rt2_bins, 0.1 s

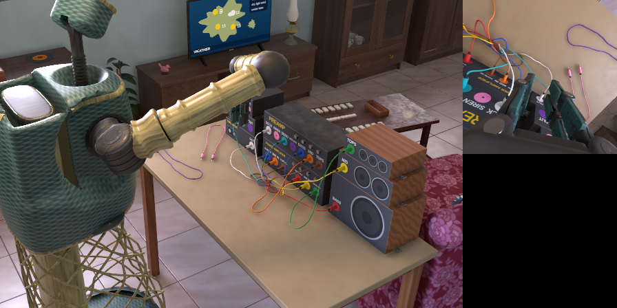R 707 51 236, 0 0 -100, -23 97 0, 30. Base. Camera -527 -1670 1350, 49 70 -52, 83 -56 1

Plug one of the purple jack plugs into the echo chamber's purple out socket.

0 114 145 125 129 129 146 187 128 128 128
